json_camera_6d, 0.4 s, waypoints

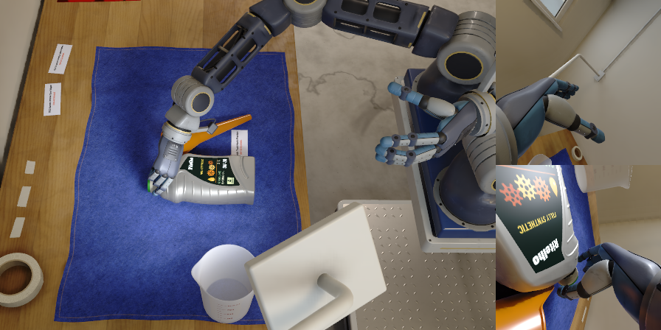R -206 31 1404, -52 47 72, -1 83 -55, 39, tips 13 4 105, 13 74 105, 5 37 63, -9 34 55. L 188 -65 811, -97 -25 6, 24 -79 56, 81, tips 13 10 103, 18 -89 104, 3 -89 105, -11 -90 102. Camera 1250, 5 -55 -83
{"right": {"position": [-0.206, 0.031, 1.404], "rotation": [0.856, 0.293, 0.425, -0.012, 0.834, -0.551], "gripper": 0.039, "thumb": [0.013, 0.004, 0.105], "index": [0.013, 0.074, 0.105], "middle": [0.005, 0.037, 0.063], "ring": [-0.009, 0.034, 0.055]}, "left": {"position": [0.188, -0.065, 0.811], "rotation": [0.094, -0.558, -0.824, 0.238, -0.791, 0.563], "gripper": 0.081, "thumb": [0.013, 0.010, 0.103], "index": [0.018, -0.089, 0.104], "middle": [0.003, -0.089, 0.105], "ring": [-0.011, -0.090, 0.102]}}

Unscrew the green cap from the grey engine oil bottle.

{"right": {"position": [-0.216, 0.041, 1.419], "rotation": [0.855, 0.295, 0.426, -0.013, 0.835, -0.551], "gripper": 0.039, "thumb": [0.013, 0.004, 0.104], "index": [0.013, 0.074, 0.105], "middle": [0.005, 0.037, 0.063], "ring": [-0.009, 0.034, 0.056]}, "left": {"position": [0.188, -0.065, 0.811], "rotation": [0.095, -0.558, -0.824, 0.238, -0.791, 0.563], "gripper": 0.081, "thumb": [0.013, 0.010, 0.103], "index": [0.018, -0.089, 0.104], "middle": [0.003, -0.089, 0.105], "ring": [-0.011, -0.090, 0.102]}}
